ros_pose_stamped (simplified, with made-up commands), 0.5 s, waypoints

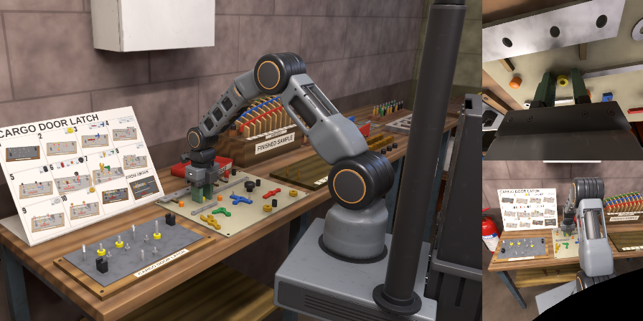R 543 -130 12, 1 0 -100, -26 -97 0, 30. Base. Camera -83 941 562, 40 -86 -33, -90 -43 3
pose: {position: {x: 0.5427, y: -0.1296, z: 0.0124}, orientation: {x: -0.992, y: 0.129, z: -0.003, w: 0.001}}
gripper: {position: 0.0299}
base: {forward: 0.0000, left: 0.0000, turn_left: 0.000}

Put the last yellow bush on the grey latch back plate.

pose: {position: {x: 0.5427, y: -0.1296, z: 0.0148}, orientation: {x: -0.992, y: 0.129, z: -0.002, w: 0.001}}
gripper: {position: 0.0001}
